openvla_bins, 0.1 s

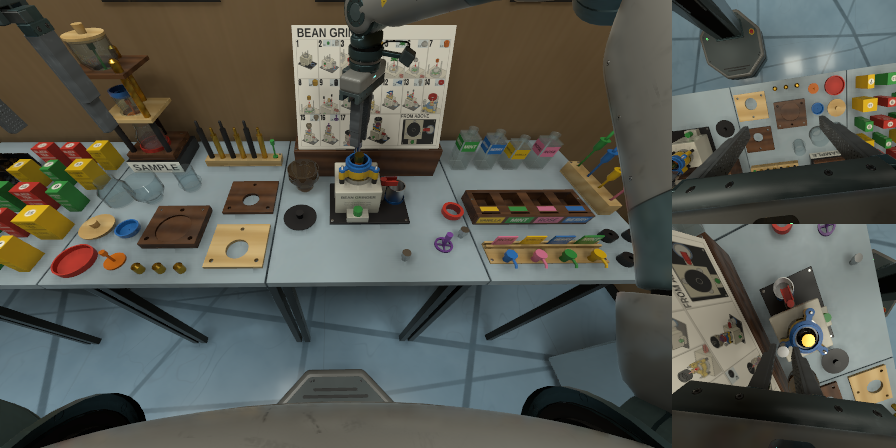R 59 -223 637, 0 62 79, -51 68 -53, 29. L -411 -151 363, 0 62 79, -100 1 -1, 128. Base. Camera 545, 0 -61 -79

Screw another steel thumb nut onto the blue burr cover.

138 131 122 128 116 114 57 128 128 128 128 128 128 255 128 128 128
